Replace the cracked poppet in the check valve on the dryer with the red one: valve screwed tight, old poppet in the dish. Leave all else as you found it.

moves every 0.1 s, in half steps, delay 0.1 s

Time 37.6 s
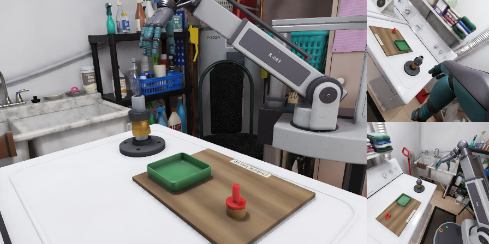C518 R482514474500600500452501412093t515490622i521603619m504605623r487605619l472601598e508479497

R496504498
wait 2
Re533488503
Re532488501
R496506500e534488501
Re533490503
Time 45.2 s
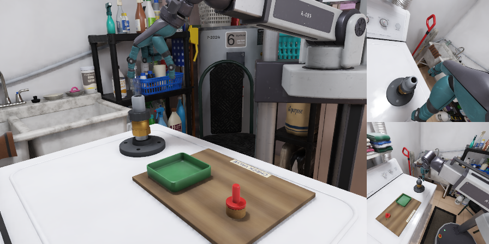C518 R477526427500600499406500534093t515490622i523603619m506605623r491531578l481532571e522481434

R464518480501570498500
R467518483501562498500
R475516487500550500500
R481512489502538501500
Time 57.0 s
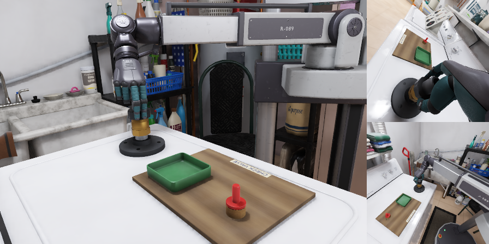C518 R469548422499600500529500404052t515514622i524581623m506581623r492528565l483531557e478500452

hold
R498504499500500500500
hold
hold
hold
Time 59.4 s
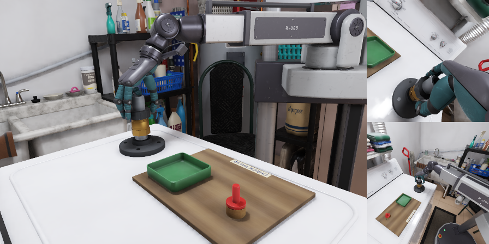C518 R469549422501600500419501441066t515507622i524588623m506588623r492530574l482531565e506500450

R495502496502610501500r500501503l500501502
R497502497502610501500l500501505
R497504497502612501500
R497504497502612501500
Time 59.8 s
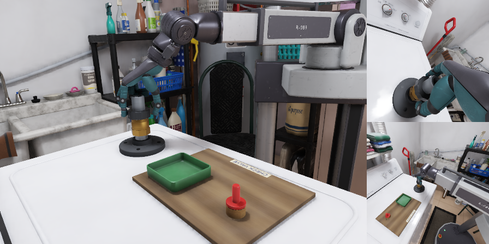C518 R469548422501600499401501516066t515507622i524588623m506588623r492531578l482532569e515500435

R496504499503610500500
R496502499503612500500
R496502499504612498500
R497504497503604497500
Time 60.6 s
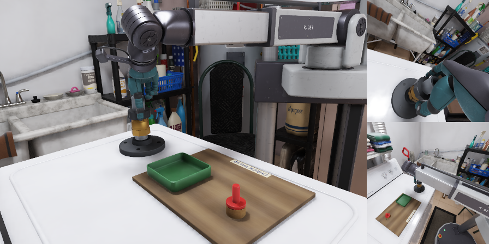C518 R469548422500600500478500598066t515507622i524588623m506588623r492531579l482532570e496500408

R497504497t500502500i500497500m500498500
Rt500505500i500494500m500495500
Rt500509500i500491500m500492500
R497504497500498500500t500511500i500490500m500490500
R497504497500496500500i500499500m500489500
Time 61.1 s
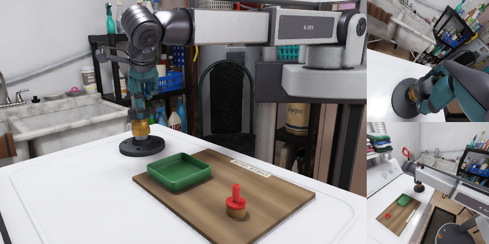C518 R469548422500600500478500598055t515512622i524582623m506582623r492531579l482532570e496500408

R497504497500494500500t500499500i499497500m500498499
R497504497500486500500t500506499i499494500m500496498r500499497l500500498
R497504497500450500500t500514498i499490500m500492498r500499496l501499496
R497504497500414500500t501516497i499489500m500491498r500499496
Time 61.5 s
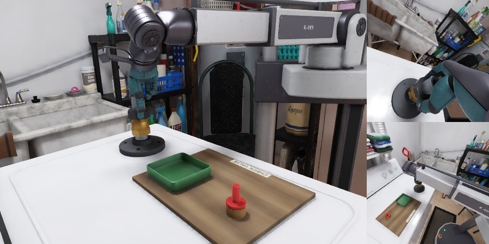C518 R469548422500600500469500595053t515513622i524581623m506581623r492531577l482532569e497500409

R500504497502394501500t502518497i499487499m500488498r500499496l502499496
R500504497502390501500r500499496l501500496
R500504497499388502500r500499496l501500496
R500502497499390502500r500499496l501499496
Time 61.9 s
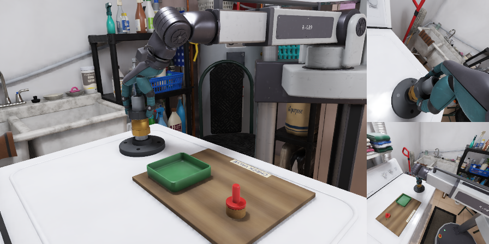C518 R469548422501600501413500549052t515514622i524581623m505580623r492530573l483531564e511500421

R500502497499390502500r500499496l501500496
R500502497499390502500
R498502499499390502500r500499496l500500498
R498502499499390502500r500499496l500500498
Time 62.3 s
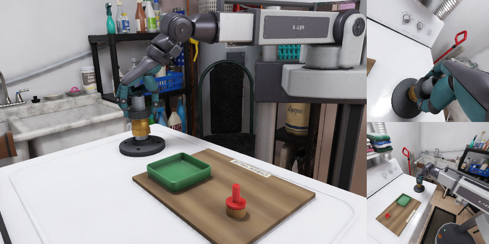C518 R469548422501600501404501472051t515514622i524581623m505580623r492529569l484531559e514500440

R498502499497390500500
R498502499497390500500
R498502499498388499500r500501497
R498502499498388499500
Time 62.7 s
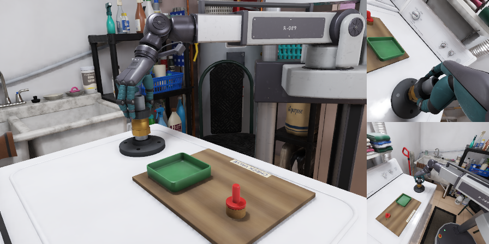C518 R469548422499600501453501412051t515514622i524581623m505580623r492528566l484531557e501500452

R498502499498390499500
R498502499498398499500
R497502500500434497500
R497502500500472497500
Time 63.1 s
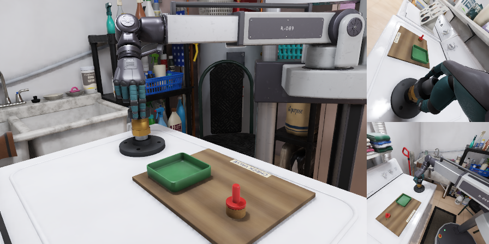C518 R469548422499600500525501403052t515513622i524580623m505580623r492528565l484531557e481500453

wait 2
Rt501514498i499491500m501492499
Rt500505500i500497500m500497500r500500499
R498502499498504499500t500499500i500501500m500501500r500500499
Rr499500500
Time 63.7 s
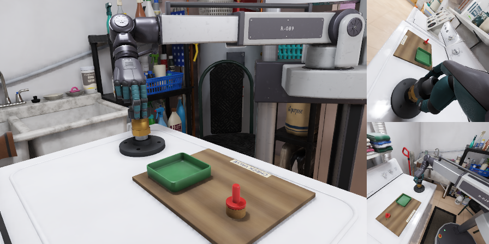C518 R469548422499600500530500405052t515513622i524581623m505580624r492528565l484531557e478500452

R498504499501506498500t500499500r499500500
R497504500501516498500i500501500m500501500r500500499
R498504499500550500500t501497500i500503500m500503500r500500499
R498504499500586500500t501494500i500507500m500508500r500500503l500500503
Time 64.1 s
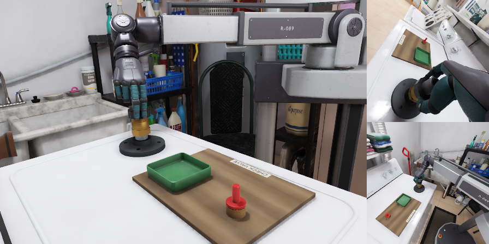C518 R469548422500600500524500403056t514511622i524582623m505582624r492528566l483531557e479500453

R498502499500606500500t501495500m501506499r500501506l499500508
R497502497500612500500t500498500i500503500l499500506
R497504497499612502500l499501509
R498504499499612502500i500499500m500499500r499501503
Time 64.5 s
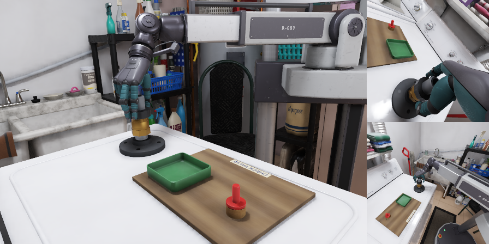C518 R469548422501600501457501410068t515506622i524589623m506589623r492529571l482531562e497499454

R498504499499610502500r499501503l500501506
R497502497500610503500r499501503
R497502497502610501500r500501503
R497504497502610501500r500501503l501501502
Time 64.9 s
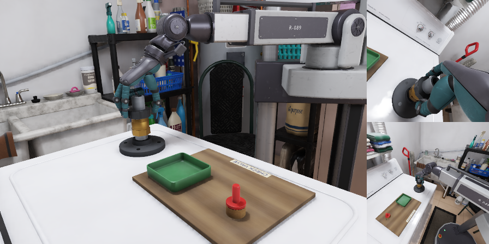C518 R469548422501600500405501467066t515507622i524588623m506588623r491530575l481531569e512500443

R495504496502612501500
R495504496503612500500
R497502497503610500500
R497502497503610500500
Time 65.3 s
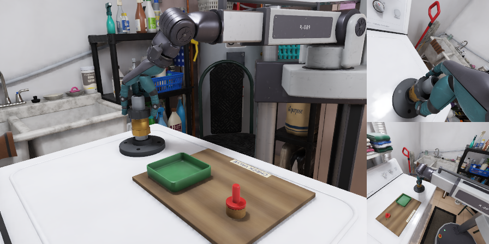C518 R469548422501600499411501545066t515507622i524588623m506588623r491531578l482532570e513500425

R496504499503612500500
R497504497503604497500
R497502497503568497500
hold
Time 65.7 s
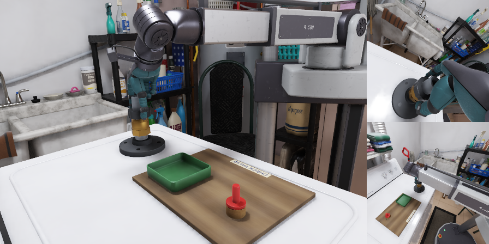C518 R469548422499600499467500594066t515507622i524588623m506588623r491531578l482532570e499500410

hold
hold
hold
hold
hold
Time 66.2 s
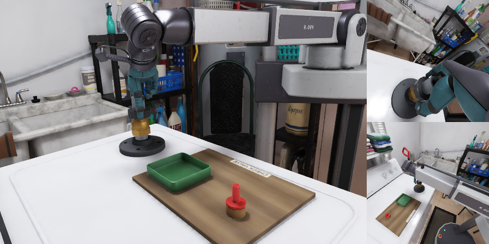C518 R469548422500600500478500598066t515507622i524588623m506588623r491531578l482532570e496500408

R497506500
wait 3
Rt500504500i500496500m500497500
Rt500507500i500492500m500493500
R497504497500498500500t500510500i500490500m500490500
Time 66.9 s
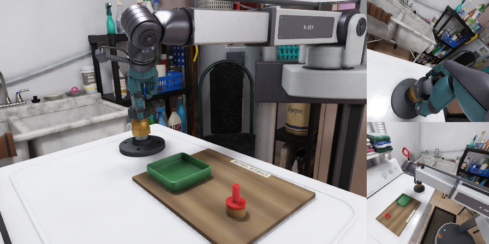C518 R469548422500600500478500598065t515507622i524587623m506587623r491531578l482532570e496500408

Rt500510500i500489500m500489500
R497502497500494500500t500500499i500499500m500500499r500500499
R497502497500484500500t501507499i499496500m500498499r500499497l501500498
R497504497500450500500t501515497i499493500m500494498r500499496l502499496
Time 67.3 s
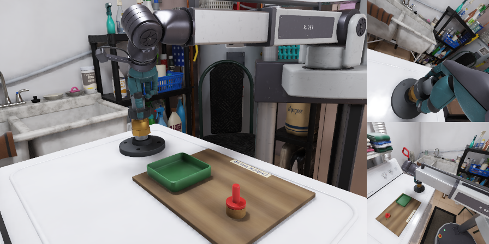C518 R469548422500600500476500597054t515511623i524580623m506580623r491531578l482532570e496500408

R498504499500414500500t501517498i499492500m500492499r500499496
R498502499500394500500t501518496i499488499m500489498r500499496l502499496
R497502500500390503500t501518497r500499496l501499496
R498504499499390502500r500499496l501499496
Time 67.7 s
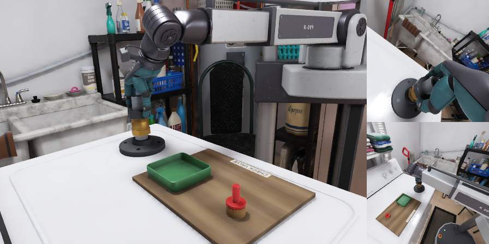C518 R469548422501600500431501572052t516513622i524581623m506580623r492530574l483531566e507500417

R498502499499390502500m500491498r500499496l501499496
R498502499499390502500r500499496l501500497
R498502499499390502500r500499496l501500497
R498502499499390502500r500499496
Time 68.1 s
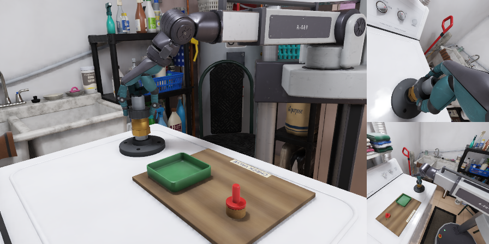C518 R469548422501600501400501501052t516513622i524580623m506580623r492529570l484530561e514499435

R498502499499390502500r500499496l500501498
R497502500497390500500
R497502500497390500500
R497502500498388499500t499517496r500501497l500501499
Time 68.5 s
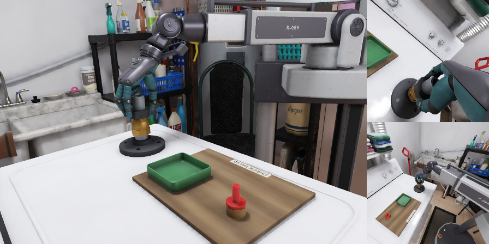C518 R469548422500600502429501430052t516513622i524581623m506580623r492528566l483530558e506499450

R497502500498388499500
R497502500498388499500
R497500500498396499500
R497500500500434497500
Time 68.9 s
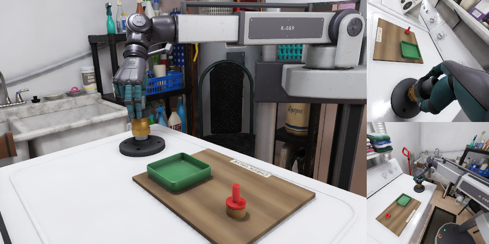C518 R469548422499600501501501400052t515514622i524581623m506581623r492529564l483531556e486499454

hold
hold
R497502500500500497500
Rt500512498i499491500m500492499
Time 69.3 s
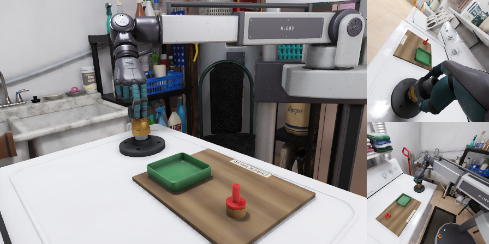C518 R469548422499600500529500404052t514514622i524581623m506581623r492529564l483531556e478499452

Rt500504500i500497500m500497500
Rt500499500i500501500m500501500r500500501
R497502497500502500500r500500501
R497502497500504500500t500499500r500500499
R498502499501506498500t500499500i500501500m500501500r500500499
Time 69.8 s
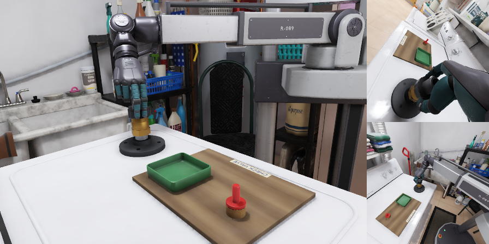C518 R469548422500600500529500404055t514513622i524583623m506583623r492529565l483531556e478500453

R497504500501514498500t500497500i500503500m500503500r499500500
R497504497500550500500t500494500i500506500m500506500r500500503l500500502
R497504497500588500500t501496500l500499506
R500502500498606499500i500502500m501502500r500502509l499500510
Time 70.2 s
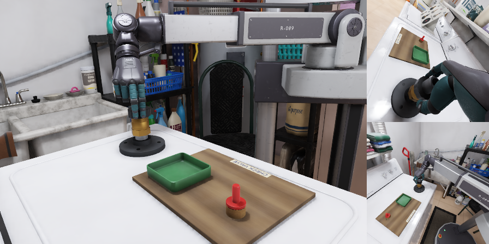C518 R468548422500600501513501401061t514509622i524586623m506586623r492529566l483531557e482499454

R498504499499610502500l500500506
R498504499499610502500r499501504l500501508
R500504497499610502500r499501505l500501506
R500504497500610500500r499501503
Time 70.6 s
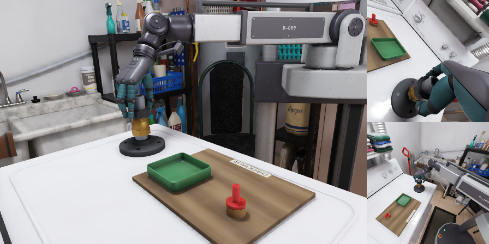C518 R469548422501600500440501420066t515507622i524588623m507588623r492530574l483531565e502499453

R498504496502610501500r500501502
R495502496502610501500
R497502497502612501500l500501501
R497504497502612501500
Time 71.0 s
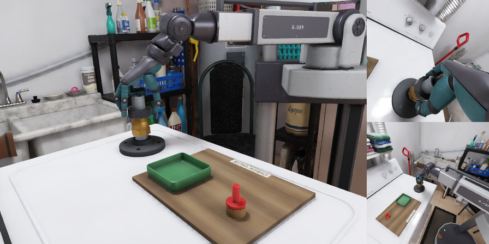C518 R469548422501600500401501486066t515507622i524588623m507588623r491531578l482532570e514499439

R497504497502610501500
R496504499503610500500
R496504499504612498500
R497504497503612497500
